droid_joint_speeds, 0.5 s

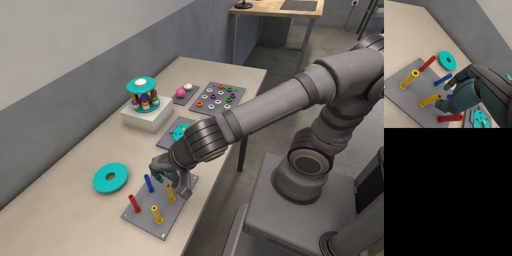R joints 6 -10 50 116 -25 46 59, 371 242 97, 0 -1 -100, 100 -1 0, 14, tips 13 21 105, 13 58 106, 5 36 63. Torso joints 435. Base. Camera 163 454 545, 36 -63 -68, -90 -44 -7

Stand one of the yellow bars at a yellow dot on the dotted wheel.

[0.04, 0.08, 0.08, 0.13, -0.17, -0.14, 0.20, 0.94, 0.000, 0.012, 0.000, 0.001, -0.014, -0.001, 0.000, 0.001, -0.002, 0.000, 0.000, 0.000, 0.000]
